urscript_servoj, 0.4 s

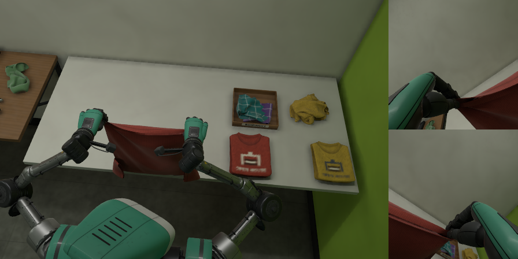R joints 99 44 -45 123 48 -102 56, 494 -137 1263, 52 1 -86, 86 0 52, 0, tips 15 46 125, 23 56 127, 4 53 126, -13 47 122, -27 49 109. L joints 99 55 -45 125 54 -94 54, 493 183 1262, 53 0 -85, -85 0 -53, 0, tips 15 -47 125, 23 -56 127, 8 -56 128, -12 -47 121, -28 -49 110. Torso joints 229. Base. Camera -196 -190 2262, 57 4 -82, 10 -100 2
servoj([1.7291, 0.7713, -0.7908, 2.1473, 0.8446, -1.7721, 0.9794]) # right
rq_move(255) # right
set_thumb([0.015, 0.046, 0.125]) # right
set_index([0.023, 0.056, 0.127]) # right
set_middle([0.004, 0.053, 0.126]) # right
set_ring([-0.013, 0.047, 0.122]) # right
set_little([-0.027, 0.049, 0.109]) # right
servoj([1.7301, 0.9675, -0.7876, 2.1869, 0.9424, -1.6482, 0.9371]) # left
rq_move(255) # left
set_thumb([0.015, -0.047, 0.125]) # left
set_index([0.023, -0.056, 0.127]) # left
set_middle([0.008, -0.056, 0.128]) # left
set_ring([-0.012, -0.047, 0.121]) # left
set_little([-0.028, -0.049, 0.110]) # left
set_torso([0.229])
set_base([0.000, 0.000, 0.0000])

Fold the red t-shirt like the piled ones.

servoj([1.7553, 0.7545, -0.7774, 2.1248, 0.8793, -1.8028, 0.9649]) # right
set_thumb([0.021, 0.087, 0.101]) # right
set_index([0.018, 0.027, 0.114]) # right
set_middle([0.005, 0.041, 0.119]) # right
set_little([-0.028, 0.050, 0.109]) # right
servoj([1.7625, 0.9460, -0.7772, 2.1614, 0.9803, -1.6918, 0.9211]) # left
rq_move(254) # left
set_thumb([0.021, -0.088, 0.100]) # left
set_index([0.019, -0.030, 0.114]) # left
set_middle([0.005, -0.039, 0.118]) # left
set_base([0.000, 0.000, 0.0002])
